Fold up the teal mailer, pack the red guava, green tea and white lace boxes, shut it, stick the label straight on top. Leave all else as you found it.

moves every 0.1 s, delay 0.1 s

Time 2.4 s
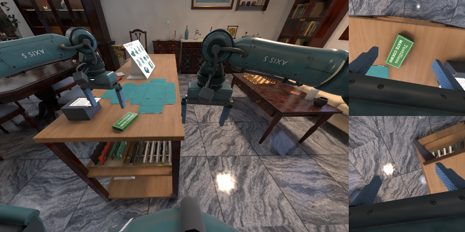C538 R521564319499600501401499512110e590522290 L434565344500600499401500511110e387521287 E506538

hold
R500497500 L500497500
R500490500e500491500 L500490500e500491500
R500482500e500482500 L500482500e500482500
R500480500e500478500 L500479500e500478500
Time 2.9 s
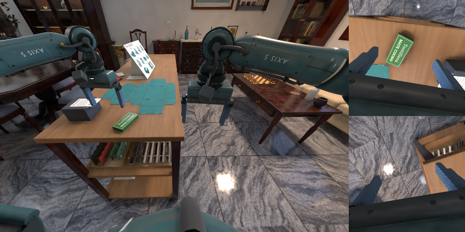C538 R521563319499600501401499512110e590523290 L434565344500600499401500511110e387522287 E506538

R500484500e500482500 L500483500e500481500
R500491500e500490500 L500491500e500489501
hold
hold
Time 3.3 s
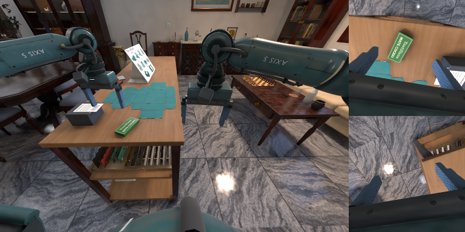C538 R521564319500600501401499512110e590522290 L434565344500600499401500511110e387522287 E506538

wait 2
R500499500
hold
B501498502
B501497504
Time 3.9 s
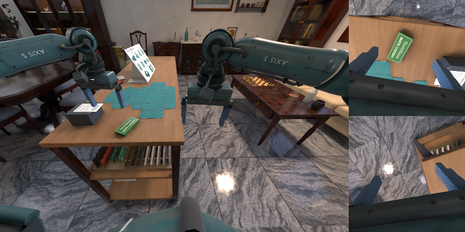C538 R521564319499600501401499512110e590522290 L434565344500600499401500511110e387521287 E506538

B502495505
B502493506
B503492508
B504490510
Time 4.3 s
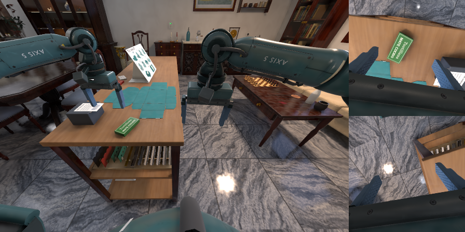C538 R521564319500600501401499512110e590522290 L434565344500600499401500511110e387521287 E506538

L500500500 B505489511
B505487513
B505486515
B506484516
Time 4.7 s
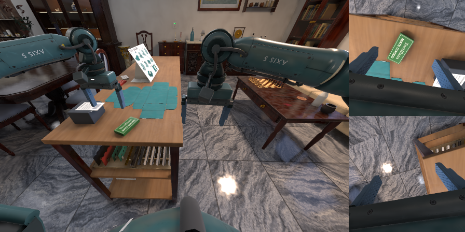C538 R521564319500600501401499512110e590522289 L434565344500600499401500511110e386521287 E506538

B507483517
B508481519
B508480521
B508479522
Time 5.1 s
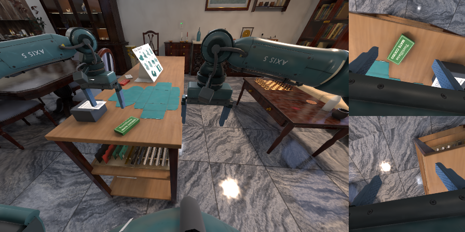C538 R521564319500600501401499512110e589522289 L434565344500600499401500511110e386521287 E506538

B509478523
B510476525
B510475526
B511473527
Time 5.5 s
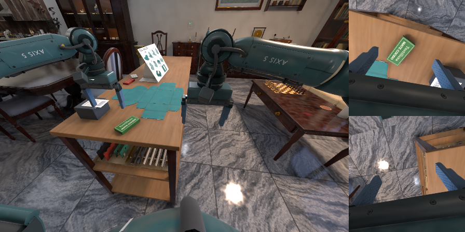C538 R521564319500600501401499512110e589522289 L434565344500600499401500511110e386521287 E506538

B511472528
B512471529
B512470531
B513469533
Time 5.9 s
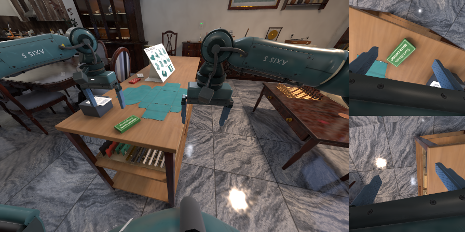C538 R521564319500600501401499512110e589522289 L434565344500600500401500511110e386521288 E506538

B513468534
B514466534
B514465535
B515465536
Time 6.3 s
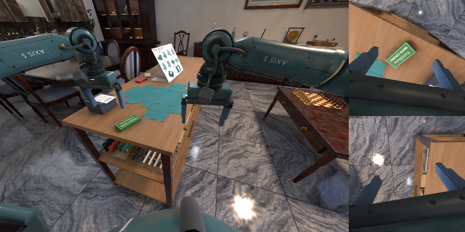C538 R521564319500600501401500512110e589522288 L434565344500600500401500511110e386521288 E506538

B515464537
B516463538
B516462539
B516462539
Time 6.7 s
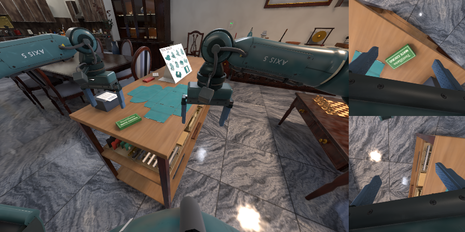C538 R521564319499600501401499512110e589522288 L433565344500600500401500511110e386522288 E506538

B516461540
B516461541
B517460541
B517460542
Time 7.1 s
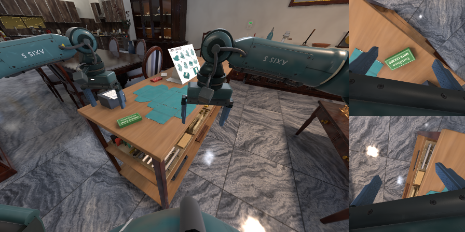C538 R521564319499600501401499512110e589522288 L434565344500600500401500511110e386521288 E506538

B518459542
B517458543
B517458543
B518458544
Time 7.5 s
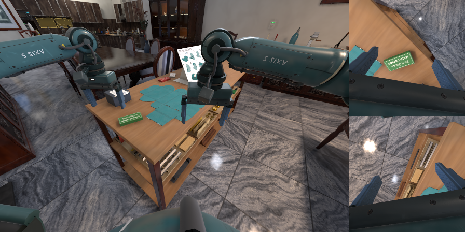C538 R521564319500600501401500512110e589522288 L434565344500600499401500511110e386521288 E506538

B518458543
B518458543
B518458544
B518458543
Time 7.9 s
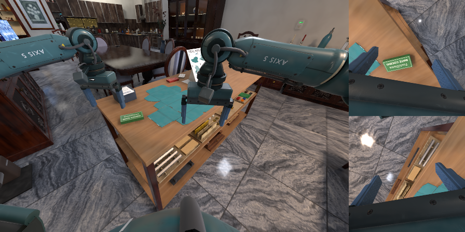C538 R521564319500600501401499512110e589522288 L434565344500600500401500511110e386522288 E506538

B518458543
B518457544
B517458543
B517458543
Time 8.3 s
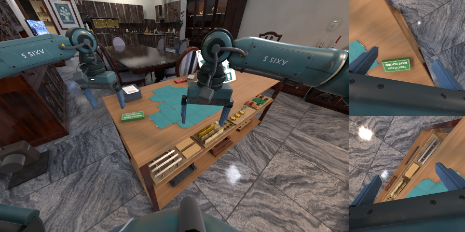C538 R521564319499600501401499512110e589522288 L434565344500600500401500511110e385521288 E506538

B518458543
B518459543
B518459543
B517460541
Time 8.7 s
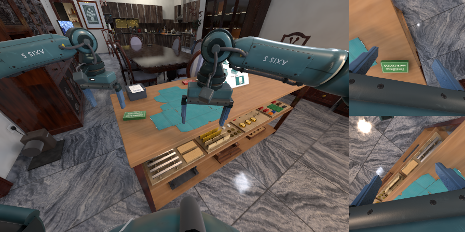C538 R521564319499600501401499512110e589522288 L434565344500600500401500511110e386521288 E506538

B516461540
B516461540
B516461540
B516461540
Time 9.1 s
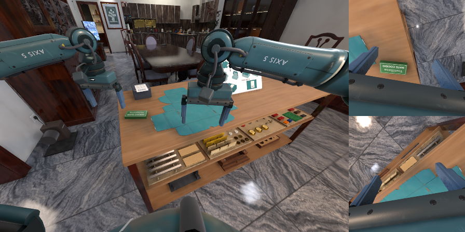C538 R521564319500600501401500512110e589522288 L434565344500600500401500511110e386521288 E506538

B516463538
B516463538
B515464537
B514465536
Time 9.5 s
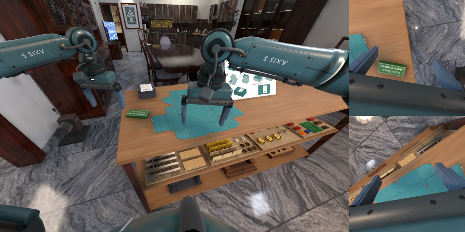C538 R521564319500600501401499512110e589522288 L434565344500600499401500511110e386521288 E506538

B514467535
B513468534
B513468533
B512469531
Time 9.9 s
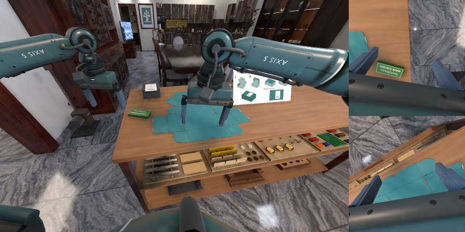C538 R521564319500600500401499512110e589522288 L434565344500600499401500511110e386521288 E506538

B512470530
B512472529
B512473528
B511474527
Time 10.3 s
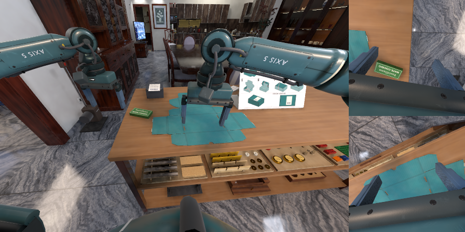C538 R521564319500600501401499512110e589522289 L434565344500600500401500511110e386521288 E506538

B510475526
B509476524
B509477523
B508479521
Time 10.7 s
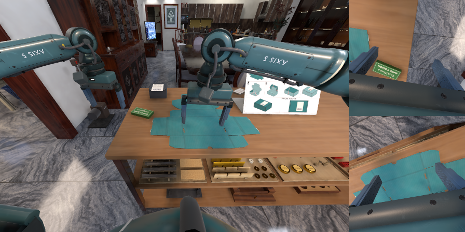C538 R521564319500600501401499512110e589522289 L434565344500600499401500511110e386521287 E506538

B508480520
B507482519
B507483518
B506485516
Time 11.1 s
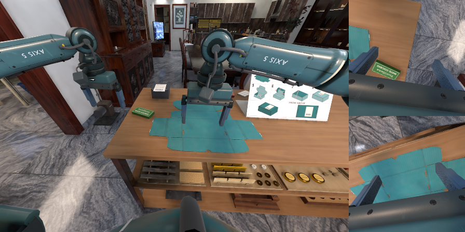C538 R521564319499600501401499512110e590522289 L433565344500600499401500511110e386521287 E506538

B505486514
B505488512
B504489511
B504490510
